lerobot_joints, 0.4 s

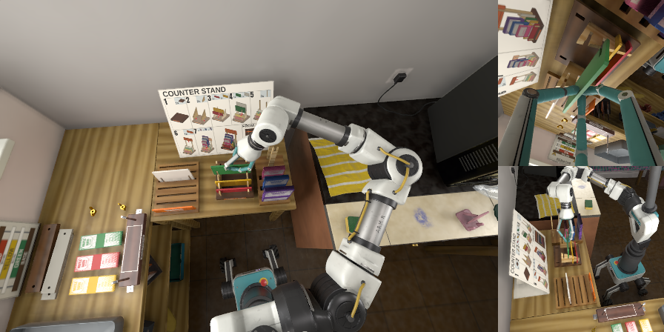R joints 124 45 -94 100 -64 73 65, 578 -14 178, 6 44 -89, -99 17 2, 0, tips 0 -9 199, 4 4 198, -4 4 199. Torso joints 148. Camera 287 -19 891, 36 -8 -93, -23 -97 0
{"j1.pos": 124.2, "j2.pos": 44.5, "j3.pos": -93.5, "j4.pos": 100.3, "j5.pos": -64.4, "j6.pos": 72.8, "j7.pos": 64.8, "grip.pos": 0, "thumb_x.pos": 0.0, "thumb_y.pos": -9.0, "thumb_z.pos": 198.7, "index_x.pos": 4.1, "index_y.pos": 3.7, "index_z.pos": 198.3, "middle_x.pos": -3.8, "middle_y.pos": 3.6, "middle_z.pos": 198.8, "t1.pos": 147.9}

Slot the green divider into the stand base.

{"j1.pos": 122.0, "j2.pos": 45.1, "j3.pos": -94.3, "j4.pos": 101.6, "j5.pos": -66.4, "j6.pos": 70.6, "j7.pos": 64.8, "grip.pos": 19, "thumb_x.pos": -1.0, "thumb_y.pos": 15.5, "thumb_z.pos": 188.6, "index_x.pos": -19.9, "index_y.pos": -16.3, "index_z.pos": 184.3, "middle_x.pos": 21.3, "middle_y.pos": -18.9, "middle_z.pos": 182.0, "t1.pos": 147.8}
